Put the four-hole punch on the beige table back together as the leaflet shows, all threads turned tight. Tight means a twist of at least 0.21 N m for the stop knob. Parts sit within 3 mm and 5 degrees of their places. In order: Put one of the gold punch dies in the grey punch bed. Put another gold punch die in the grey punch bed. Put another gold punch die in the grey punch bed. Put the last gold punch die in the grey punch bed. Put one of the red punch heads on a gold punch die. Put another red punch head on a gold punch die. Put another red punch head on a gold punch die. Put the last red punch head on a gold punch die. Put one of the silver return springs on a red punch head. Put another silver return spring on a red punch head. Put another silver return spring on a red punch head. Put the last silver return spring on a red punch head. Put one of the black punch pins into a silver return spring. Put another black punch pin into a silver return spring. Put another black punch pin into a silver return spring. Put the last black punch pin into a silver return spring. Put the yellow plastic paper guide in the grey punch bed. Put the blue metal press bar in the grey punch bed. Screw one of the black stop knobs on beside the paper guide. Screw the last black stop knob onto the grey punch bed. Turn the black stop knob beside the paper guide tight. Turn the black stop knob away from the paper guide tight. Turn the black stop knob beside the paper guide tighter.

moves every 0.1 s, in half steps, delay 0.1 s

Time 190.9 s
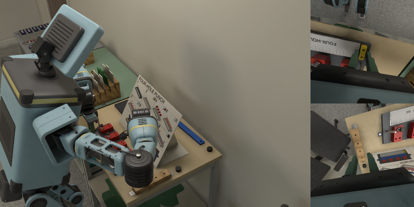C536 R479775526500600499447501585030e481711450 L404809612500600502450499586023e375731680

L517408529e479432518
L519410552500500500507e453430522
L509422576
L491438589
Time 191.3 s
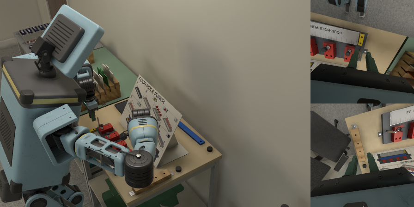C536 R479775526500600499447501585030e481711450 L407791618500600502450499586028e370718683

L474454595
L466462592
L474470587500498500500
L485474580
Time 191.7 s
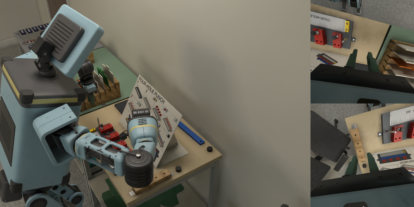C536 R479775526500600499447501585030e481711450 L403780638500600501450499586030e346711687

L492480561500500500500
L497488538
L500494519
hold
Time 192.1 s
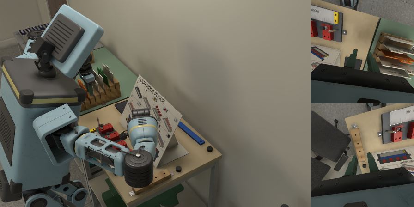C536 R479775526500600499447501585030e481711450 L401775651500600501449499586030e333711686

L500500500
hold
B501500499
B509499489
B523496472
